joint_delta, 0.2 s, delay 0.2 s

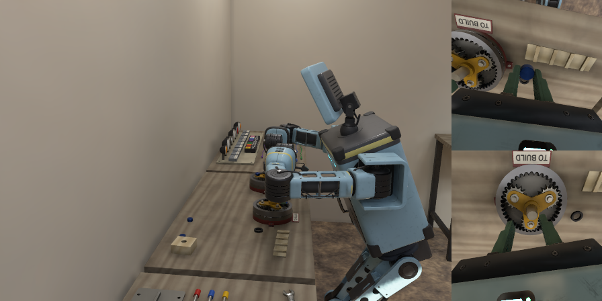R joints 111 53 -82 130 93 -96 71, 370 -204 148, 0 0 -100, -12 99 0, 47. L joints 110 8 -83 112 -89 97 -86, 334 -33 148, -1 0 -100, 18 98 -1, 25. Torso joints 441. Base. Camera 509 1729 831, 4 -97 -26, -100 -4 -1

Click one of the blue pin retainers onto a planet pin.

R501501502500504499499500 L501500500503500500503475 B567458411
